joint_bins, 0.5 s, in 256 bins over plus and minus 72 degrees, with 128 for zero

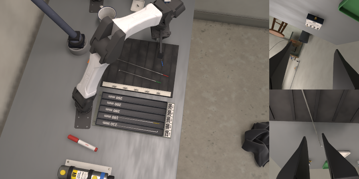R joints 42 34 74 58 71 -55, 381 21 54, -4 39 -92, -99 -16 -2, 28. L joints -3 -41 139 37 87 9, 301 296 123, 72 -2 -70, -12 98 -15, 75. Camera 303 -595 1032, -2 35 -94, 100 4 -1

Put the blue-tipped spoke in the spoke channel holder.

131 137 117 131 128 127 95 128 128 128 128 128 128 255
